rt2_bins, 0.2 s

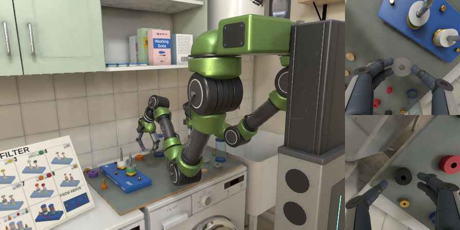R 733 -251 64, 0 0 -100, -78 63 0, 62, tips 0 -40 146, 12 39 147, -12 39 147. L 602 136 133, 0 0 -100, 90 44 -1, 34, tips 0 26 144, 12 -26 146, -12 -24 146. Base. Camera -416 737 546, 79 -58 -21, -60 -80 -3

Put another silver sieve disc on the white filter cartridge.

0 128 128 128 128 128 128 128 128 128 128 128 128 128 128 128 128 146 156 147 128 128 128 216 128 128 128 128 128 128 128 128 128 128 128 128
